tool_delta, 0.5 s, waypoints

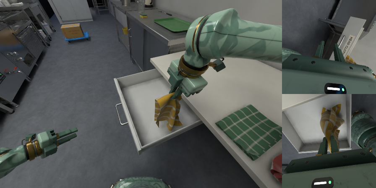R 127 279 234, -5 99 12, 38 13 -92, 12. L -339 491 154, 57 54 62, 37 -84 40, 32. Base. Head 0 50. Camera 1193, 0 77 64, 100 0 0

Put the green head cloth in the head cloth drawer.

R509477426500500500496 L500500500500501499500 B500500501 E499500
